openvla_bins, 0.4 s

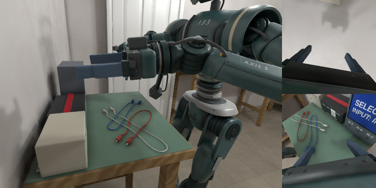R -139 -97 871, -18 89 -42, -98 -11 17, 110. L -99 -59 307, -99 10 -8, 11 38 -92, 110. Base. Camera 1238, 5 -94 -33

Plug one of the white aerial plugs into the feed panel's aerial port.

128 128 128 128 128 128 255 113 72 189 15 154 202 255 128 128 128
